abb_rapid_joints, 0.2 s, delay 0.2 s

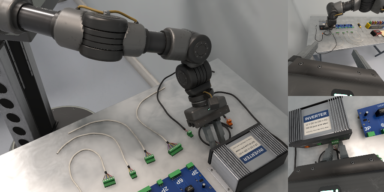R joints 93 19 -121 61 -67 -22 3, 728 -368 32, 41 -47 -78, -75 -66 0, 20. L joints 82 40 -57 141 -59 -18 -66, 445 37 286, 38 -81 -44, -92 -38 -10, 110. Torso joints 704. Camera 663 -979 824, -15 68 -71, 98 19 -3
T_ROB_R: MoveAbsJ [93.3,19.1,-120.9,60.6,-66.9,-21.7,3.1], vmax, fine, tool0;
T_ROB_R: g_MoveTo 19.7;
T_ROB_L: MoveAbsJ [82.5,39.9,-57.4,140.6,-58.5,-17.9,-66.3], vmax, fine, tool0;
T_ROB_L: g_MoveTo 110.0;
Set_torso [703.6];

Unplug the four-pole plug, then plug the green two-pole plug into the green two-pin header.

T_ROB_R: MoveAbsJ [93.8,19.2,-120.4,63.5,-68.6,-22.9,5.6], vmax, fine, tool0;
T_ROB_R: g_MoveTo 10.1;
T_ROB_L: MoveAbsJ [82.6,40.2,-57.3,141.0,-58.5,-17.8,-66.0], vmax, fine, tool0;
